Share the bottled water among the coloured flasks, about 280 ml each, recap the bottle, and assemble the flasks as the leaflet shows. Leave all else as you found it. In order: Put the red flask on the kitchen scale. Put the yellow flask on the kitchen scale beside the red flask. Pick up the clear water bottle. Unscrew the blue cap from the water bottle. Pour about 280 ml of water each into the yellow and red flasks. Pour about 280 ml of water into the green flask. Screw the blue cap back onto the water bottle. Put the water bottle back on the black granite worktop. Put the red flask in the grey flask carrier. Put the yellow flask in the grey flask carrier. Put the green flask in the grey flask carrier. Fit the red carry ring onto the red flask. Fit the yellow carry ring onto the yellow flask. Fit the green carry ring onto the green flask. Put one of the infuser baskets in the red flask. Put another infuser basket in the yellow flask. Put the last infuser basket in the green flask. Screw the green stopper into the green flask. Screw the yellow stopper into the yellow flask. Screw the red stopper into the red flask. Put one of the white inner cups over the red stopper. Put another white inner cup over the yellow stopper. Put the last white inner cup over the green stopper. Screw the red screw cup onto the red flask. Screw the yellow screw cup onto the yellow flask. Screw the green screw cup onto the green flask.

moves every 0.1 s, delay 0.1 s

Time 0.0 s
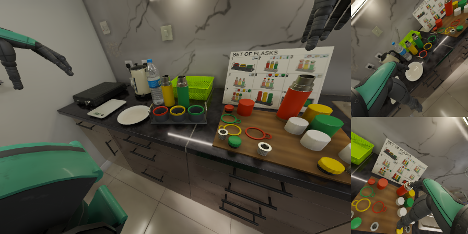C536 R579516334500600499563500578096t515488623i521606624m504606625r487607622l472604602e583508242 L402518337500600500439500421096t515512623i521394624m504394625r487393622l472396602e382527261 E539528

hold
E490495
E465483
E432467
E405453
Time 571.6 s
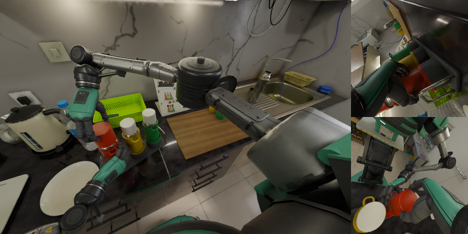C542 R437580318499600500491500400061t515508624i524584626m506584625r490543556l478542551e513534315 L437613316450517585414499450061t515491624i521416625m504415625r488415622l472416609e381562218 E477540

R500506500500527500500t501521498i499490499 Lt501470495i500515499m500508499
R501502500500544500500t502519498i499491499m500490498e548498522
R501501501499551500500 Lt501472496i500514499l500504501
R501501501499552500500t502518499e550486513 Lt501473496m500508499
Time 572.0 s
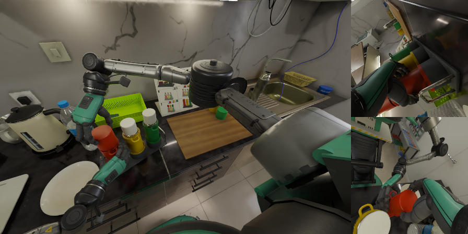C542 R437583318500600501449501414061t514508624i524584625m506584625r490543556l478542551e529534323 L437613316450517585413499450061t515491624i521415625m504415625r488415622l472416609e381562218 E477540

R500501500499552501500t502516499m500490498
R500501500500550501500i499491500e532469502 Ll500502500e499500500
R500501499499545501500t502515499m500491499e519457495
R500501500499541500500
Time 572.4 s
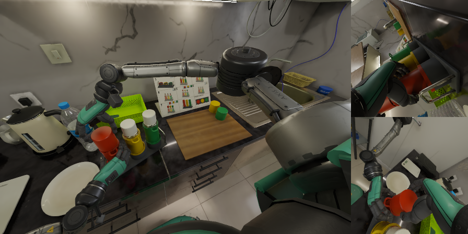C542 R436583318499600501405500470061t515508624i524584625m506584625r490543556l478542551e542521324 L437613317450517585413499450061t515491624i521416625m504415625r488415622l472416609e380563218 E477540

R500501501500539500500t501516499
R500501501500538500500t501518499i499490499m500490498
R501501500500538500500
R501501500500541500500e484482488
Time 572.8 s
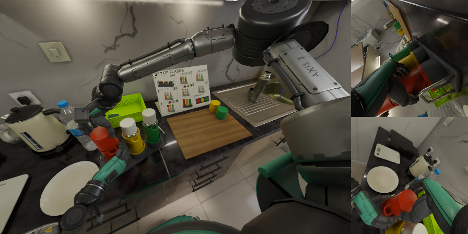C542 R436582318500600500403500526061t516508624i524584625m506584625r490543556l478542551e539502316 L437613316450517585413499450061t515491624i521415625m504415625r488415622l473416609e381562218 E477540

R500501501500544500500e481500496
R499501502500548500500e474503495 Lt501472496i499515499l500504501
R500501502500550500500
R500501501501552500500
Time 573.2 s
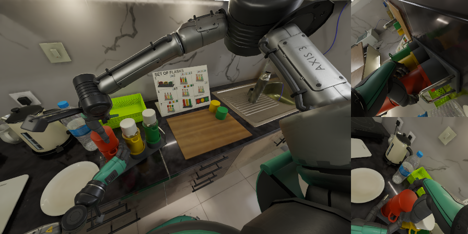C542 R436583318499600499440500580061t516508624i524584625m506584625r490543556l478542551e528502313 L437613316450517585414499450061t515491624i521416625m504415625r488415622l473416609e380562218 E477540

R500501501501552500500e459509486 Lt502471496l500502500
R500501501500552499500t499520499e462529495 Lt502470495i500516498
R501501501499551499500t500521498e466547502
R501501501500537499500t500522498m500490499e477540502
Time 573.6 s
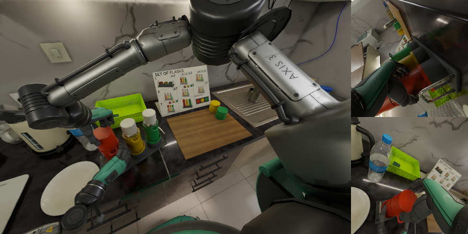C542 R436583319499600500511500599061t515507624i524583625m506583625r490543556l478542551e513513310 L437613317450517585414499450061t515491624i521416625m504415625r488415622l473416609e381562218 E477540

Rt501523498 Ll500503501
R502500500500504499500t502522498
R502501500 Lt501471496i500515499
hold
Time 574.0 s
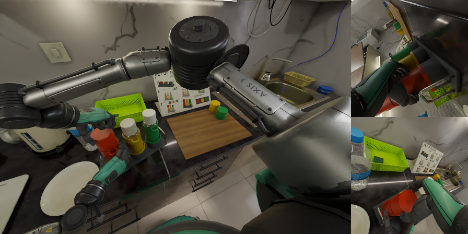C542 R436583319499600500534500594061t515507624i524583625m506583625r490543556l478542551e510517310 L437613316450517585413499450061t515491624i521416625m504415625r488415622l473416609e381562218 E477540

R501501501500500500500t501521498m500491498 Lt501472496l500501500
hold
Rt501519499i499493500m500492499
R501500500t500509500i500497500m500496500 Lt501470495l499502500
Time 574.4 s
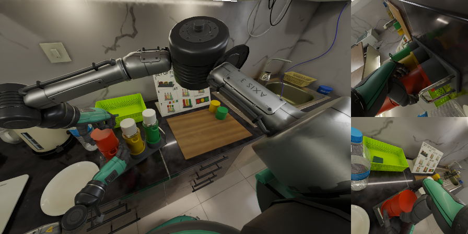C542 R436583319499600500534500594061t515507624i524583625m506583625r490543556l478542551e510517310 L437613316450517585414499450061t515491624i521415625m504415625r488415622l473416609e381562218 E477540

Rt500501500i500501500m500501500e500506502
Rt500499500i500501500m500501500
R501499501t500499500i500502500m500502500 Li499516499m501509499l500503501
Rt500499500i500502500m500502500
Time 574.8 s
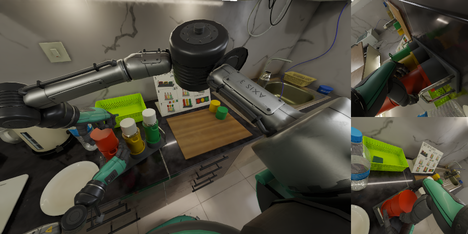C542 R436583319499600500534500594064t515504624i524584625m506584625r490543556l478542551e511518311 L437613316450517585414499450061t515491624i521415625m504415625r488415622l472416609e381562218 E477540

Rt500498500i500504500m500504500
R500500499500486500500t500495500i500508500m500507500r500499502l500499501e510507509
R500500499500464500500r500498506l501497503 Lt502469495l500501500
R501500500500450500500t500497500i500504500r500498504l501498506e542506524 Li500516498
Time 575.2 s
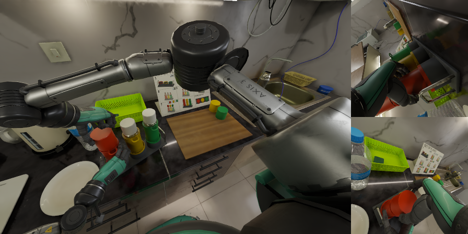C542 R436583319499600500520500598074t515501624i524590625m506590625r490543556l478542551e516520315 L437613316450517585414499450061t515491624i521415626m504415625r488415622l472416609e381562218 E477540

R502500500501446500500t500501500r500498507l501499504
R501500500500445500500l500500502 Ll500502500
R500499499500445500500t500502500r500499505l500500502e546503514
R500499500500446501500r500500502
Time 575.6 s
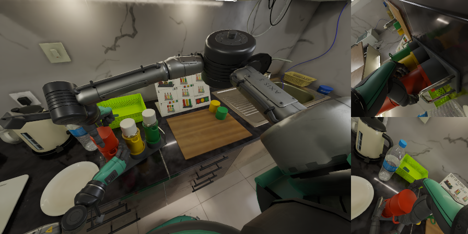C542 R437583319500600500444500583077t515500624i524592625m506592625r490540564l478540556e534522322 L437613316450517585414499450061t515491624i521416625m504415625r488415622l473416609e380562218 E477540

R500500500500448501500r500500502
R501500500500451501500l500500502 Lt501471496m500508499l500503501
R500499501500454501500
R499499501499456501500
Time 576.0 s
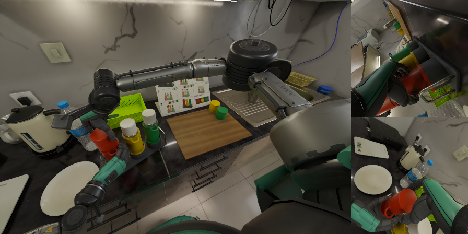C542 R437583318500600501403500523076t515501624i524592625m506592625r490540566l478540558e545528325 L437613316450517585414499450061t515492624i521416625m504415626r488415622l473416609e380562218 E477540

R499499500499456500500l501500501 Lt501470495i499515499l500501500
R500499500500455500500e484531500 Lt501468494i499516498
R500500500500452501500l501499501 Lt502467494m500509499r500505500
R500501501500448501500 Lt502466493i500517498l500502500
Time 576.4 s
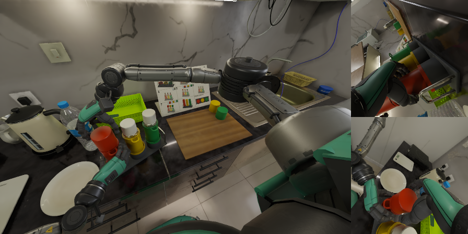C542 R437583319500600500409500459076t515501624i524592625m506592625r490540566l479540559e539540325 L437613316450517585414499450061t515491624i521416625m504415626r488415622l473416609e380562218 E477540

R500499501500446500500e454503488 Lt502467494
R500500500500445500500 Lt502468494
R499499499501457500500 Lt501469495i500516499l500503501
R500500499501478500500 Lt501471496i500515499m500508499r500504500
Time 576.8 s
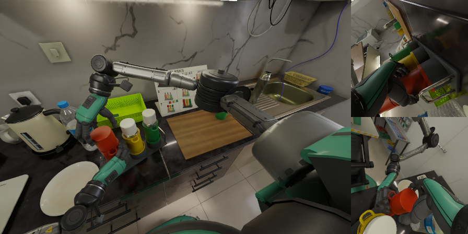C542 R437583319499600499464499407076t515501624i524592625m506592625r490540566l479539560e520541319 L437613316450517585414499450061t515491624i521416625m504415626r487415622l473416609e381562218 E477540

Lt501473496i500514499l500502500
R501500501 Lm500507499l500501500
hold
Ll500502500
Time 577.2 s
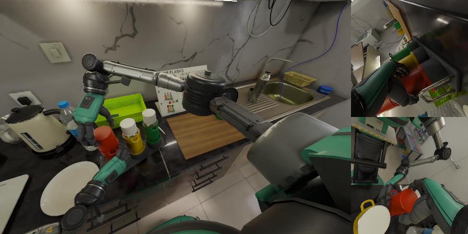C542 R437583319499600500474500403076t515501624i524592625m506592625r490540566l479539560e518541318 L437613316450517585414499450061t515492624i521416625m504415626r487415622l472416609e380562218 E477540

Rt500501500m500499500
R500500499t500506500i500495500m500495500
R501500497
Rt499506500i500495500m500495500 Lt501472496m500508499r501504500l500503501
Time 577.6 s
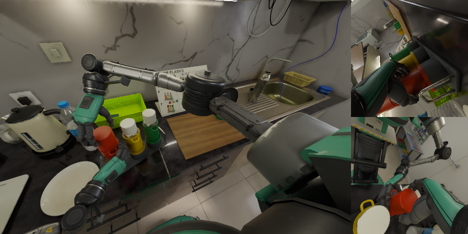C542 R437583319499600500474500403071t516504624i524590625m506589625r490540566l479539560e518541318 L437613316450517585414499450061t515491624i521416625m504415626r487415622l473416609e381562218 E477540

Rt499505500i500495500m500495500
Rt500505500i500498500m500498500r500500499
Rt501522499i499490500m500490499r500500497l500500498
Rt503538493i499482499m500482497 Ll500501500
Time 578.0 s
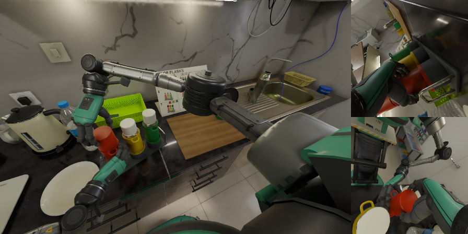C542 R437583318499600500474500403064t515508624i524586625m506586625r490540566l479539560e518541318 L437613316450517585414499450061t515491624i521416625m504415626r488415622l473416609e381562218 E477540

R501500500500501500500t503543490i498479498m500479495r500500497l501500497
R500500499500515500500t503541490i498479497m500478495r500500497l501501497e516498508
R500500499500536499500t502537492i498481498m500480496r500500497
R500500500500550500500t502531494i499484498m500484497r500500497l500500498 Lt501471495i499515498l500502500
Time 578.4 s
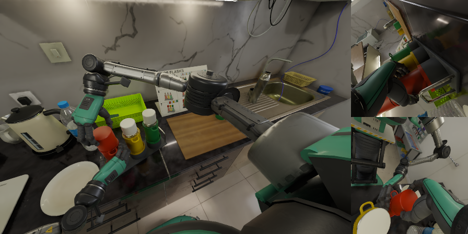C542 R437583318500600501459501409060t515510625i524585626m506586625r490540562l479539556e526540321 L437613316450517585414499450061t515491624i521416625m504415626r488415622l473416609e381562218 E477540

R501500500500554501500t501523497i499488499m500488498r500500497l500500498e548493514
R500500500500552501500t501517498i499492500m500491499l500500498
R499500500500549501500t501512499i499494500m500493499r500501497l500501498
R499500500500547501500t501508500i499496500m500495500l500501498e520474501
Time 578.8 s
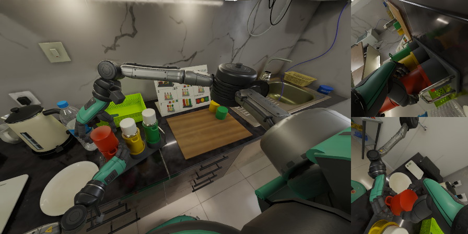C542 R437583318500600501407500462061t515510625i524585626m506586625r490540559l479540554e543535325 L437613316450517585414499450061t515491624i521416625m504415626r488415622l473416609e380562218 E477540

R500500500499545501500i499495500 Lt501472496i500514499l500503501
R500501500499544500500t500514499i499492500m500492499r500501499l500501499e500489499
R500501501500547500500t501523497i498488499m500487498r500502499e491506500
R499501502500552500500t502535493i498482498m499481496 Lt501473496l500502500
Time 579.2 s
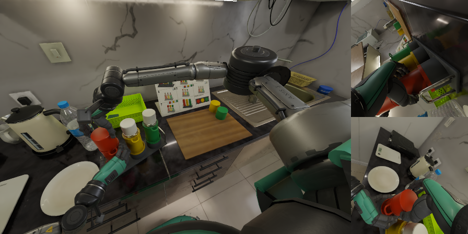C542 R437583318500600500404500527062t516509625i524585626m506586625r490541557l478541552e543530325 L437613316450517585414499450061t515491624i521415625m504415626r488415622l473416609e380562218 E477540

R499500502500555500500
R499500502500555500500t501532494i498483499m499483497r499501499l500500499
R500500502500555500500t501528495i498485499m500485497e455495487
R500500501500555500500t500524496i499488499m500488498e454492483
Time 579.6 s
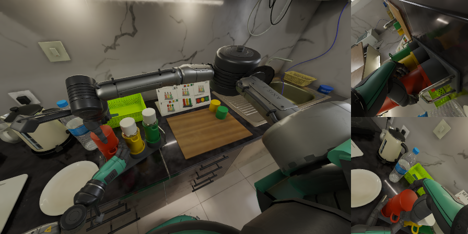C542 R436583318499600500443500582060t516510625i524585625m506585625r490542557l478541552e533529323 L437612316450517585413499450061t515491624i521415625m504415626r488415622l473416609e381562218 E477540

R501500501500555500500t500521497i499490499m500490498
R501500501500554500500t500518498i499492499m500492498e455503478
R501500500501539499500t503514499i499495500m500494499l500501500
R501500500501518499500t507510500i498498500m499495500
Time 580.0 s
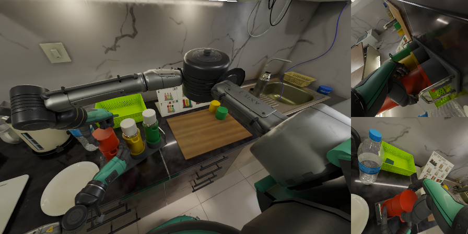C542 R436584319499600500527500596060t508509624i525583625m507586625r490543556l478541551e512529314 L437613316451517586413499450061t514491624i521416625m504415626r488415622l473415609e381562218 E477540

Rt511507501i498499500m499496500
Rt511508501m498495500r500500501l501499501
Rt512514500i498495500m499494499 Lt503472496r499504500l499503501
Rt510521498i498491499m499491498
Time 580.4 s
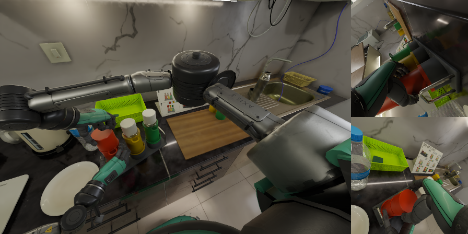C542 R436584319500600501534500594062t512508624i525585625m506585625r490543556l478542551e511529313 L437613317451517586413499450061t515491624i521416625m504415626r488415622l473416609e380562218 E477540

Rt508529496i498487499m500489498
Rt508528496r500500499
Rt507525497i498488500m500491499l500501499 Lt502472496l501501500
Rt507521498i498490500m500492499
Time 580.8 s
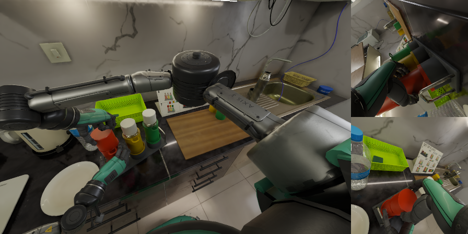C542 R436584318500600500534500594060t514509624i524585625m506584625r490543557l478541552e511529313 L437613317451517585413499450061t515491624i521416625m504415626r487415622l472416609e381562218 E477540

Rt507518499i498491500m500493499
Rt507517499m500494499
hold
Ri498492499
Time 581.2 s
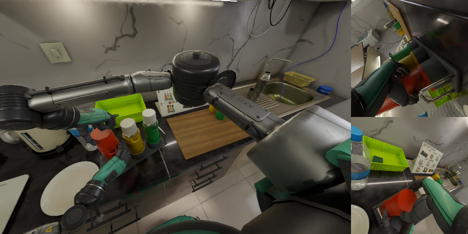C542 R436584319499600501534500594061t514509624i524585626m506584625r490543556l478542551e511529313 L437613317451517585413499450061t515491624i521416625m504415626r487415622l473416609e381562218 E477540

Rt508520498i498490499m499493499
Rt508522498m499492499
Rt508521498
Rt508519498i498491500m500493499
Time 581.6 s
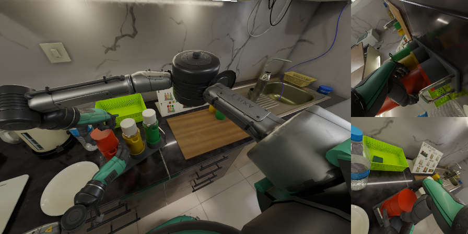C542 R436584319500600501534500594060t514509624i524585625m505584625r490543556l478542551e511529313 L437613317451517585413499450061t515492624i521416625m504415626r487415622l473416609e381562218 E477540

hold
Rt508517499i498492500m500495499
hold
Rt506512500i499494500m500496500 Lt501478498i500511500m501506499r501503500l500501500
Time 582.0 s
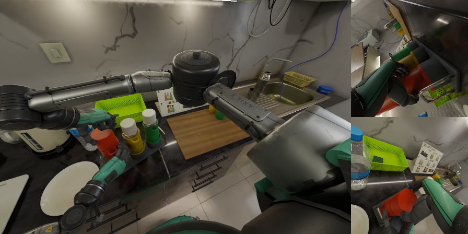C542 R436584319499600501534500594061t515509624i524585625m506584625r490543556l478542551e511529313 L437613317451517585413499450061t515492624i521416625m504415626r487415622l473416609e381562218 E477540

R500499500t502504500i500498500m500498500 Lt500493500i500504500m500502500r500501500
Rt500499500i500501500m500501500 L501500498t500501500i500499500m500499500r500499500l500499500
R500499501t500499500 L501500498t500501500i500498500m500498500r500498500
Rt501499500i500502500m500502500 Lt500501500i500498500m500498500r500497500
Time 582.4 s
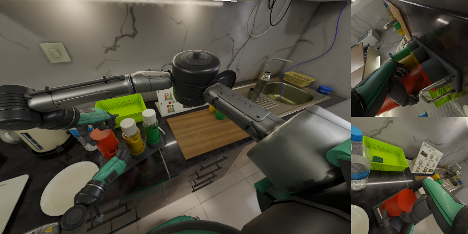C542 R436584319499600501534500594064t514506624i524586626m505584625r490543556l478542551e511529313 L437613316451517585413499450064t515494624i521415625m504414626r487414622l472416609e381562218 E477540

R500499500t501499500i500503500m500503500 Lt500502500i500498500m500497500r500497500l500497500
R500498499t501495500i500506500m500506500r500499501l500499501 Lt500506500i500495500m500495500r500495500l500495500
R501489500t501489500i500511500m500511500r500497503l500500503 Li500494500m500495500r500495500l500494499
R503479502t502486499i500510500m501512500r500498506l500499504 L501499499t500503500i500496500m500497500r500497500
